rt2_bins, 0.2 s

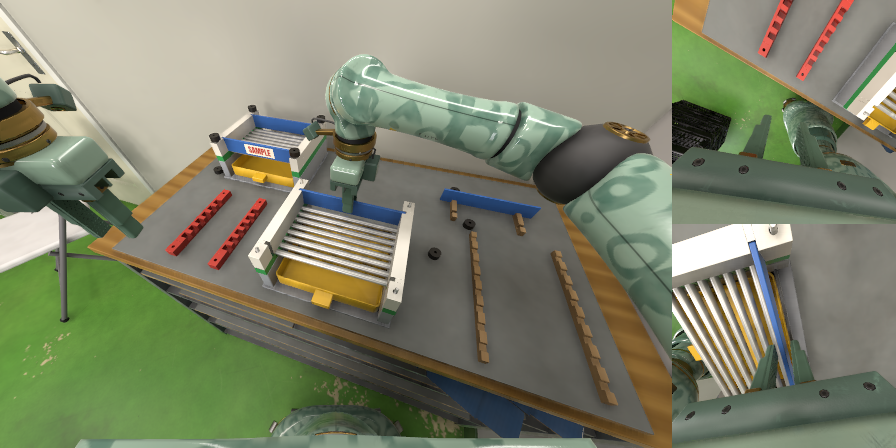R 519 -29 124, 0 0 -100, 95 -32 0, 20. L 375 301 219, 1 0 -100, -2 -100 0, 36. Base. Head 0 50. Camera 183 0 455, 64 0 -77, 0 -100 0

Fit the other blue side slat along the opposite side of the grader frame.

0 128 126 142 128 128 128 209 128 128 128 128 128 128 172 128 128 128 128 128
